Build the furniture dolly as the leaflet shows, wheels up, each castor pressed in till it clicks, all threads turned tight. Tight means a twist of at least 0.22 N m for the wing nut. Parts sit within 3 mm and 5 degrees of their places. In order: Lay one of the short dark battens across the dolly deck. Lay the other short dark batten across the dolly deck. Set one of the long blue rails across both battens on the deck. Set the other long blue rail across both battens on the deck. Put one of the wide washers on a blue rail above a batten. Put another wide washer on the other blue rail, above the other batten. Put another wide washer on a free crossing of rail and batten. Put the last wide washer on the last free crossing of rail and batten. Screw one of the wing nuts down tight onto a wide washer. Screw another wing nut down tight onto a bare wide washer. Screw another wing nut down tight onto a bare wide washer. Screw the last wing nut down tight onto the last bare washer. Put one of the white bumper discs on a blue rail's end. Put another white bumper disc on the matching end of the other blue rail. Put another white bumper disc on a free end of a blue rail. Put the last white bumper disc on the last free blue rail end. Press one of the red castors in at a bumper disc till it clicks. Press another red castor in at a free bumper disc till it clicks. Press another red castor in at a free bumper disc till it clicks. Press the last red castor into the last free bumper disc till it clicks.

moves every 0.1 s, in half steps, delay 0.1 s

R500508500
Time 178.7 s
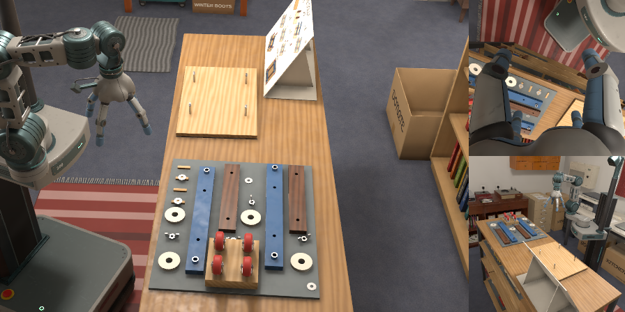C542 R428767580500600500539500592161t500407658i593500658m500593658r407500658e361712573

R501510498500502500500
R505512492500512500500
R515516481502530501500
R522518469502550501500
R529522454503570499500e517500506
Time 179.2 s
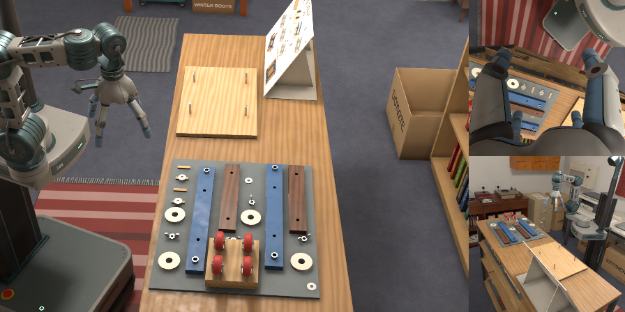C542 R430768577499600501553499585161t500407658i593500658m500593658r407500658e363712573

R532524442503586499500e522500510
R534526429503600502500e526500507
R528528416502610501500e529498507
R520528409501616503500e528500508
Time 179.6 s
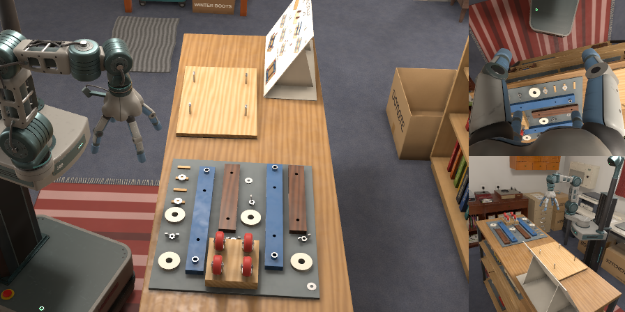C542 R437773564500600504594499534161t500407658i593500658m500593658r407500658e369712574

R510528407499618502500e528500508
R499528405496618502500e525500506
R487526409496612502500e522500507
R479524418496602502500e521500508
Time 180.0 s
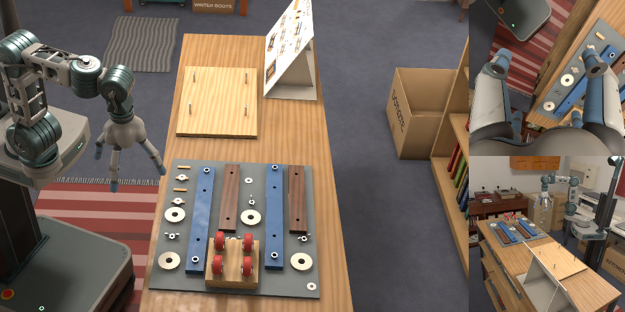C542 R438779544501600504587501451161t500407658i593500658m500593658r407500658e375712575

R475522432495588504500e518500509
R475518446495572504500e513500506
R477514462496552502500e508500505
R485508476497530501500
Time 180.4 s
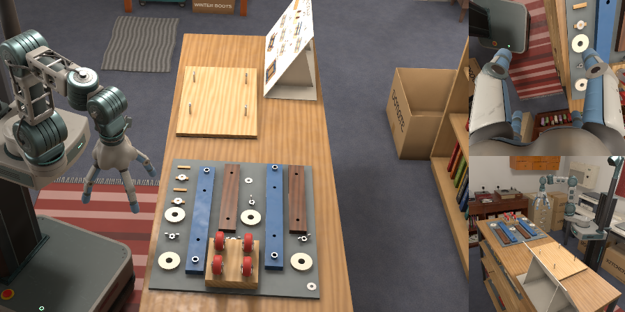C542 R433782530500600502543501410161t500407658i593500658m500593658r407500658e378712575

R495504490497514501500
hold
hold
hold
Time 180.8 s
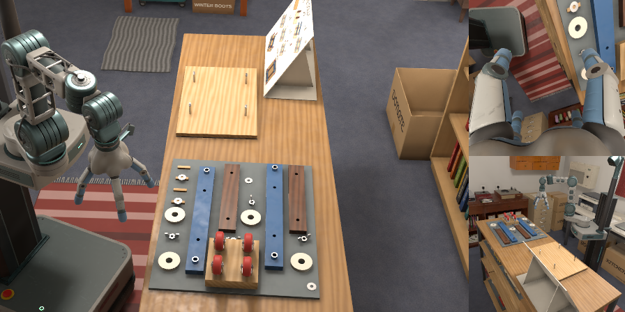C542 R432783528500600500534500406161t500407658i593500658m500593658r407500658e378712576

hold
hold
R499504502
hold
R500504500
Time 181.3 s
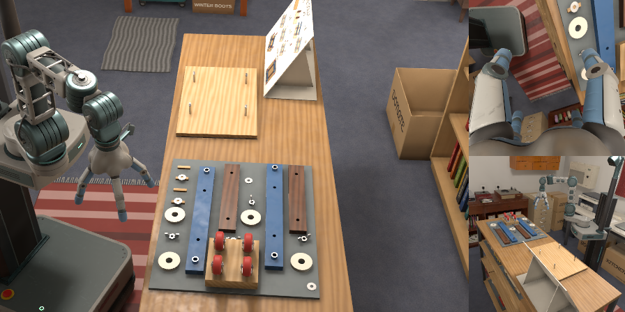C542 R432783528500600500534500406161t500407658i593500658m500593658r407500658e378712576

hold
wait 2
B500500507
B500500521
B500500538
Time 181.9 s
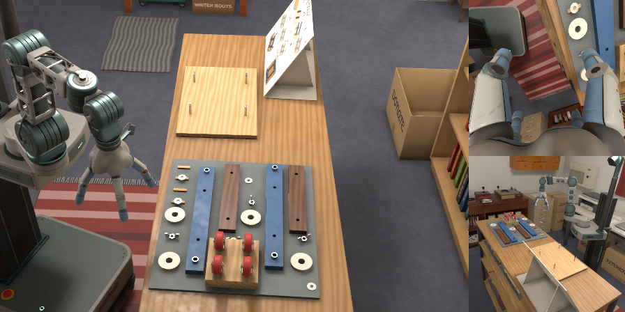C542 R434783530500600500537500407161t500407658i593500658m500593658r407500658e379712577

R502502504 B500500552
B500500561
R501502503500498500500 B500500566
B500500566
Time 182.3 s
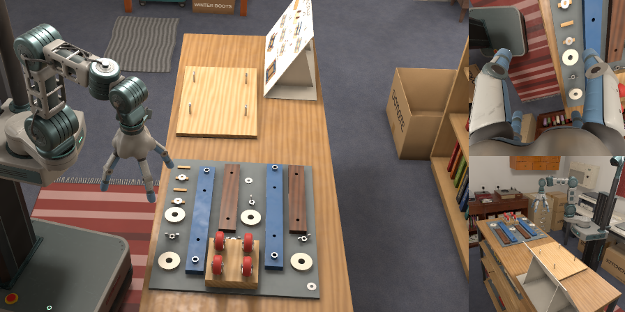C542 R449783550500600500553500415161t500407658i593500658m500593658r407500658e386712585

B500500562
B500500553
B500500540
B500500523
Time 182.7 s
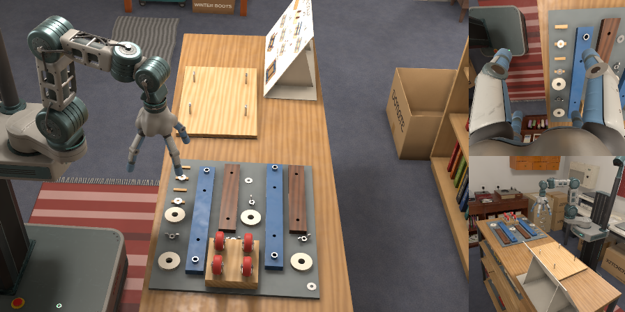C542 R458783570500600500566500425161t500407658i593500658m500593658r407500658e391712594

R499502497 B502500508
R499502494500502500500 B510500499
B523500498
B537500499
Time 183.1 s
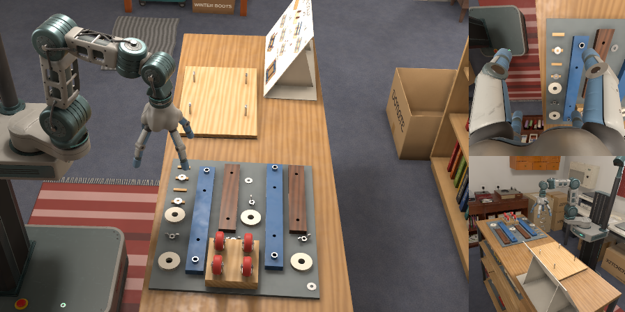C542 R463783570500600500567500426161t500407658i593500658m500593658r407500658e396712595

B548500500
B555500500
R502504501 B558500500
B557500501
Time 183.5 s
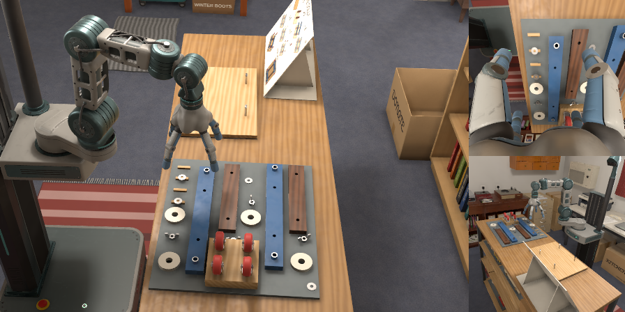C542 R487783570500600500567500426161t500407658i593500658m500593658r407500658e419712594

B552500501
B543500501
B531500500
B518500500
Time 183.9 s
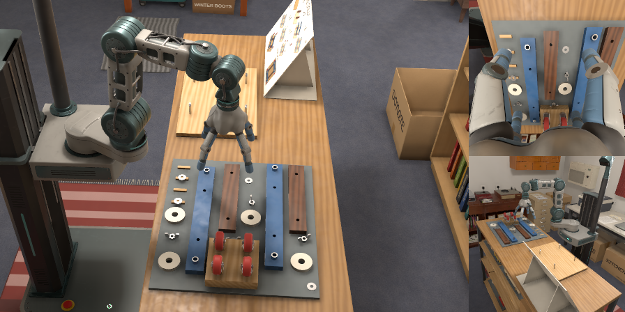C542 R507784570500600500567500426161t500407658i593500658m500593658r407500658e439712594

hold
hold
hold
hold
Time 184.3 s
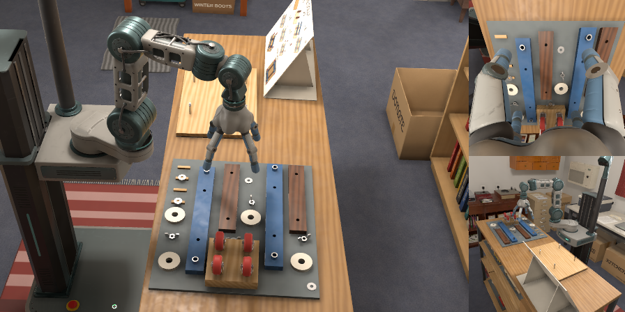C542 R508783570500600500567500426161t500407658i593500658m500593658r407500658e440712594

hold
hold
hold
R500494500e500492500
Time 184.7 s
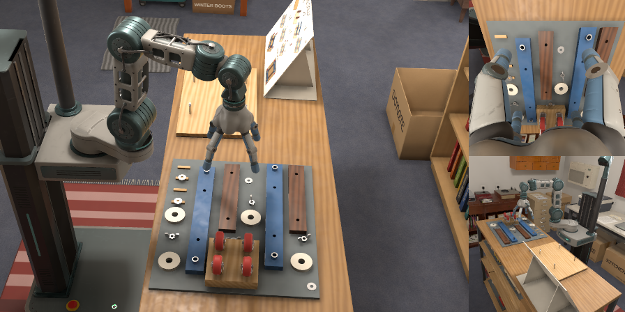C542 R508783570500600500567500426161t500407658i593500658m500593658r407500658e440712594

R500480500e500478500
R500472500e500468500
R500476500e500472500
Re500486500
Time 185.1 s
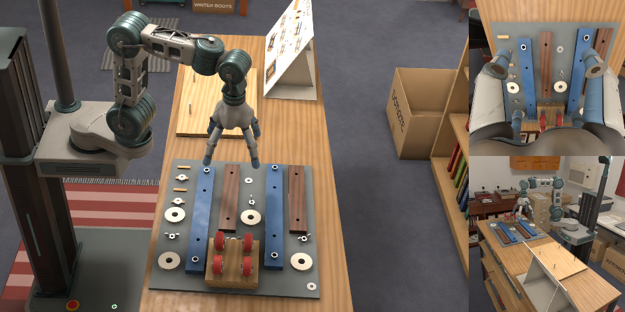C542 R508778570500600500567500426161t500407658i593500658m500593658r407500658e440707594

hold
hold
hold
hold
R498518499t500512500i488500500m500488500r512500500
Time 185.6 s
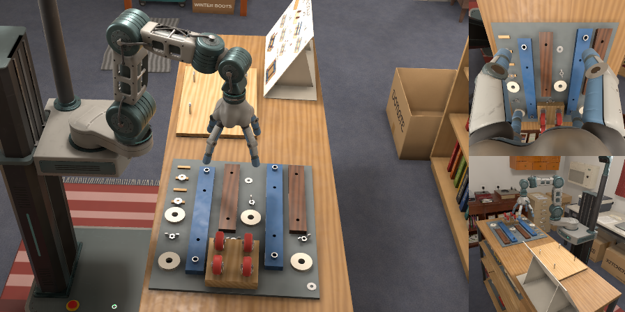C542 R508778570500600500567500426161t500407658i593500658m500593658r407500658e440707594

R499538497
R500570496t500511499i489500499m500489499r511500499
R499598494t500510499i490500499m500490499r510500499
R499612494t500512500i489500500m500489500r511500500
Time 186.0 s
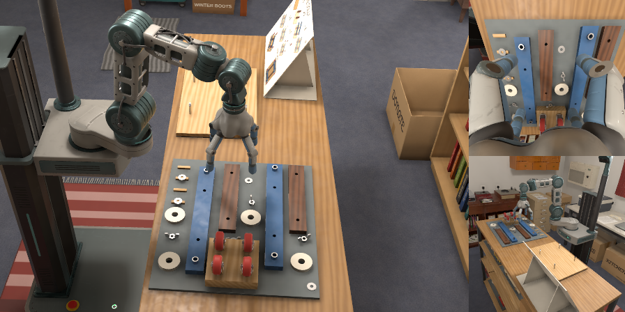C542 R508791569499600500567501426138t500422657i579500657m500579657r421500657e443707593

R498608496t500512500i488500500m500488500r512500500
R498582499t500513500i488500500m500488500r512500500
R498552499t500512500i488500500m500488500r512500500
R500524500t500512500i488500500m500488500r512500500
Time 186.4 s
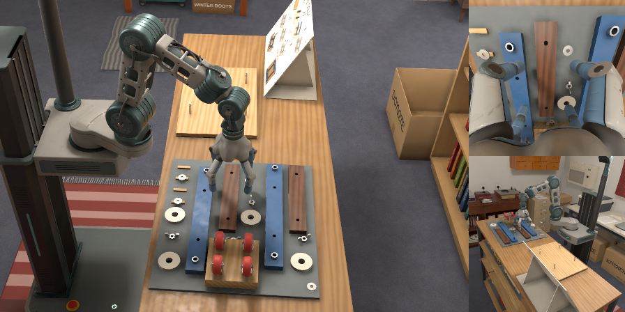C542 R507809569499600500567501426108t500438657i565500658m500565658r435500658e450708590

R500508500t500505500i488500500m500488500r512500500
Rt500505500i495500500m500495500r505500500
R500502500i495500500m500495500r505500500
Rt500503500i496500500m500496500r504500500
Rt500506499i490500499m500490499r510500499
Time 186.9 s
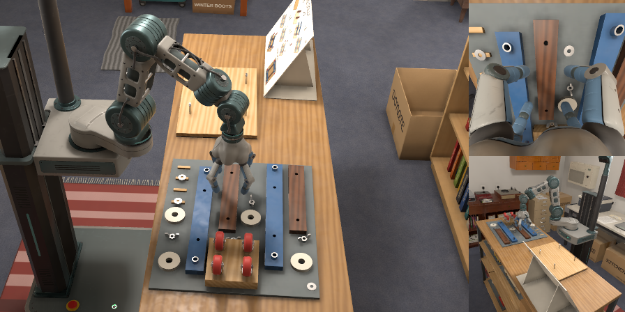C542 R507810569500600500567500426090t500446657i555500658m500555658r445500658e450708590

Rt500502500i497500500m500497500r503500500
Rt500499500i501500500m500501500r499500500
hold
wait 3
R499516502
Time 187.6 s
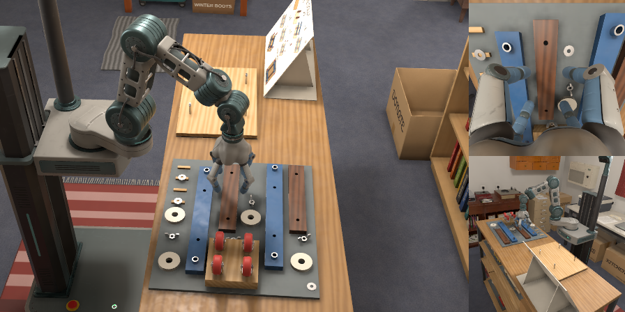C542 R507810569500600500567500426086t500447657i552500657m500552657r448500657e450708590

R496534502500502500500
R496550502
R499558502
R499548502498500499500
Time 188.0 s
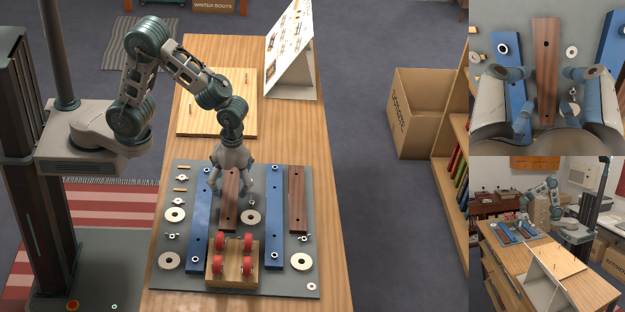C542 R507817569500600500566500425086t500447657i552500657m500552657r448500657e454710588

R500532500
R499516502
hold
R500502500
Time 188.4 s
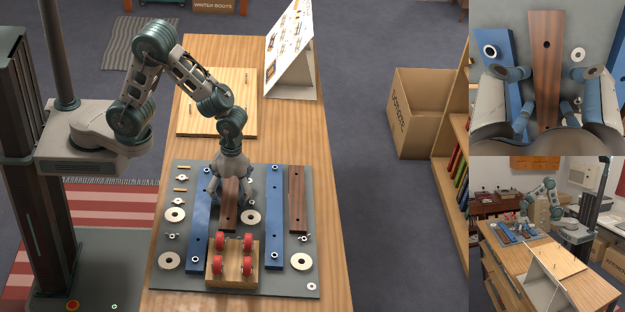C542 R507823569500600500566500425086t500447657i552500657m500552657r448500657e457710588

hold
Rt500505500i495500500m500495500r505500500
hold
Rt500505500i495500500m500495500r505500500
Rt500505500i495500500m500495500r505500500
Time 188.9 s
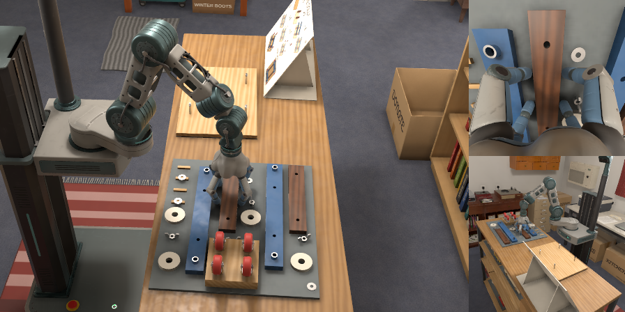C542 R507823569500600500566500425078t500451657i548500657m500548658r452500657e457710588

Rt500505500i495500500m500495500r505500500
Rt500505500i495500500m500499500r505500500
Ri494500499m500494499r505500499
Rt500511497i481500495m500480495r518500495
Rt500519494i469500489m500468489r530500489
Rt500522492i466500486m500466486r534500486
Rm500467487r533500487
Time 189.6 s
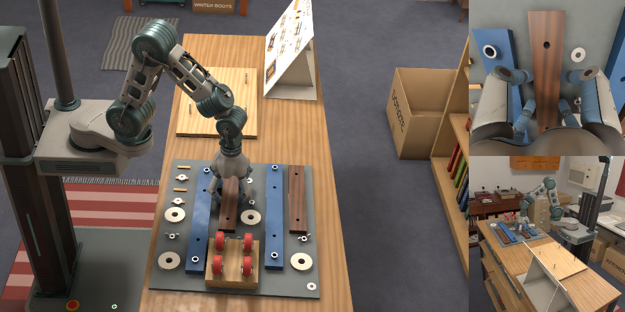C542 R507823569500600499566500425067t500457656i543500657m500543657r458500657e457710588

Ri467500487
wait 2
R500486500
R501468503
R498446515500492500500
R496428533500484500500
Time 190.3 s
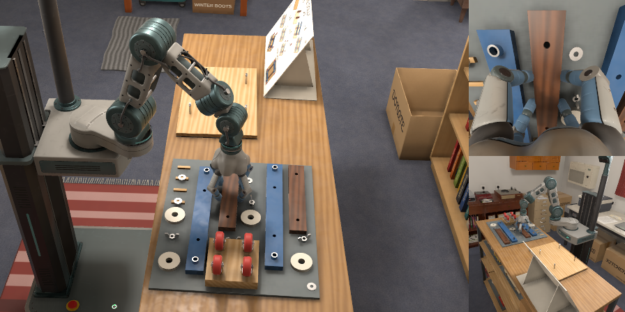C542 R507818570500600499567499425067t500457656i543500657m500543657r458500657e452709590

R491416558499472502500
R487416580501462503500
R485434602502450501500
R482460617502444501500e449498527
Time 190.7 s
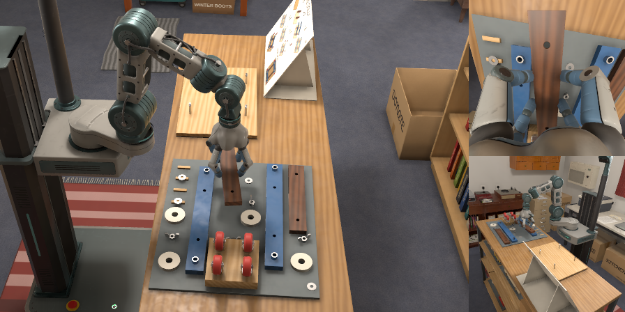C542 R505801583500600499582499443067t500457656i543500657m500543657r458500657e439706598

R481482626501440503500e465500521
R480496627500438500500
R479502629502438501500
R479502629502438501500
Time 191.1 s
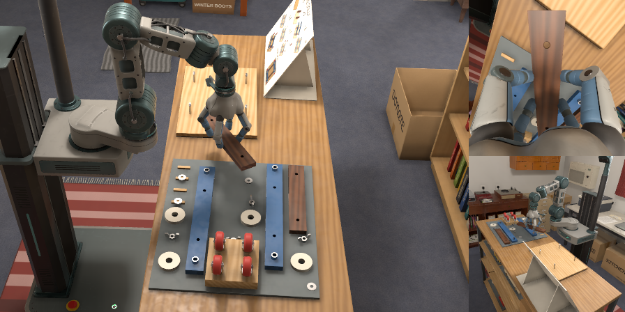C542 R501797610501600499599499484067t500457656i543500657m500543657r458500657e433707603

R483504627502438501500
R483506627502438501500
R480512627500438500500
R480520625500440500500
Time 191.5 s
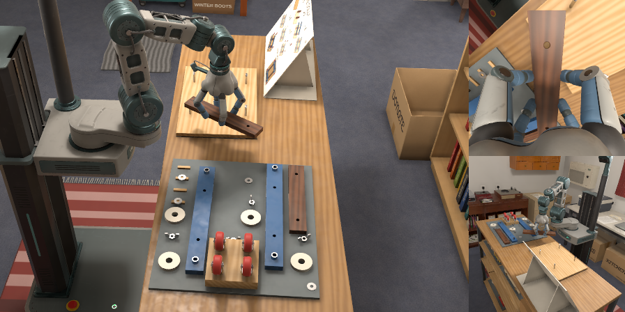C542 R497797637500600500596500530067t500457656i543500657m500543657r458500657e437706609

R483530615502444501500
R486538600502452501500
R490534572503466499500
R494524543503478499500
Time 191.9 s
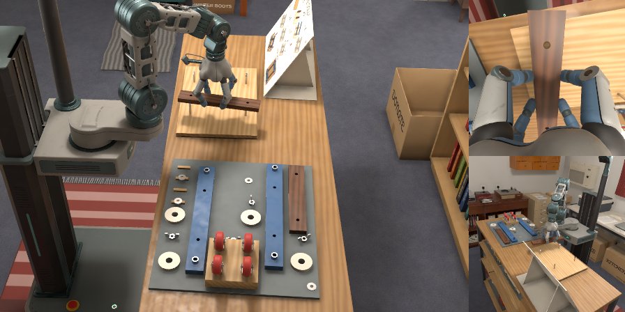C542 R493804660500600499577501564067t500457656i543500657m500543657r458500657e445706620

R498512518
hold
hold
hold
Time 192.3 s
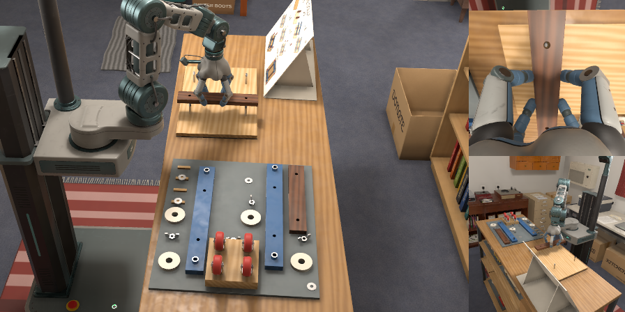C542 R492806664500600500573500569067t500457656i543500657m500543657r458500657e446707622

hold
hold
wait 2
R498508499499498497500
R497516501
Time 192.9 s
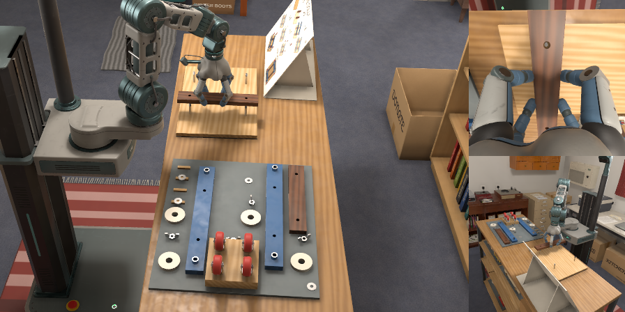C542 R492806664501600500573499569067t500457656i543500657m500543657r458500657e446707622

R499520502
R500520500
R500518500
R498514499
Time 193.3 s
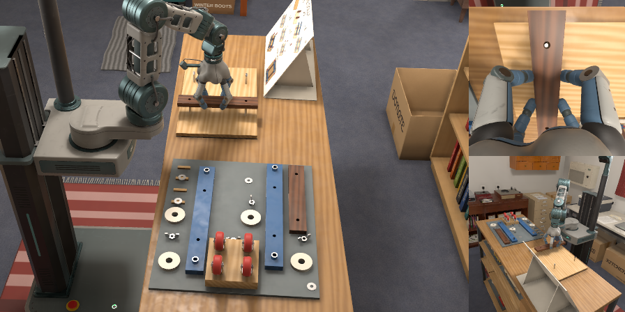C542 R492810664501600500572499569067t500457656i543500657m500543657r458500657e447707623

R500508500
hold
hold
R500502500
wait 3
R498514499
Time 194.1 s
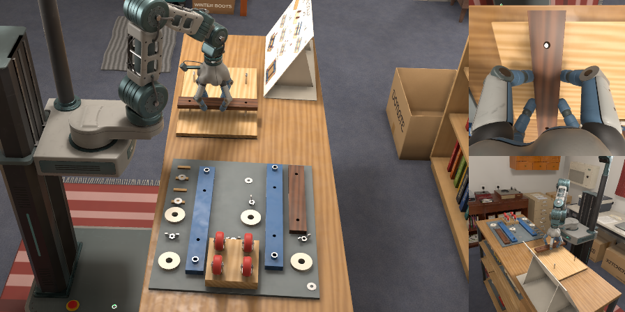C542 R492811664501600500572499569067t500457656i543500657m500543657r458500657e448707624

R498526499
R500538500
R500546500
R500536500
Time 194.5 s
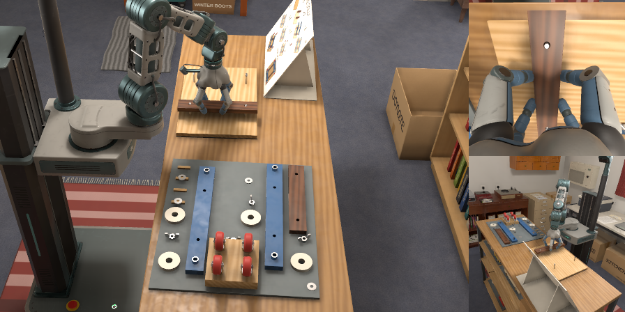C542 R492817664501600500572499569067t500457656i543500657m500543657r458500657e451708627

R498522499
hold
R500504500
hold
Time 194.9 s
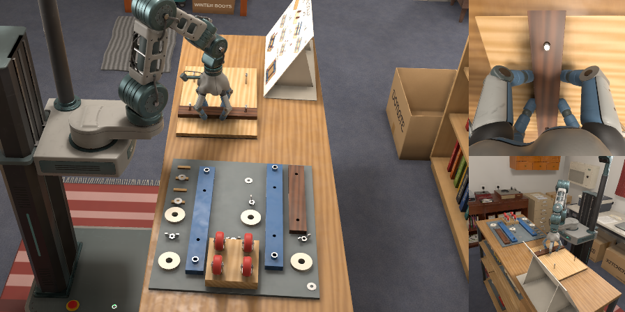C542 R492821664501600500572499569067t500457656i543500657m500543657r458500657e452708628

hold
Rt500510497i483500495m500483495r517500495
Rt500501500i499500500m500501500r499500500
Rt500498500i502500500m500502500r498500500
Rt500496500i504500500m500504500r496500500
hold
Rt500498500i502500500r498500500
Rm500501500
Ri502500500m500501500r498500500
Rt500499500m500502500
Rt500498501
hold
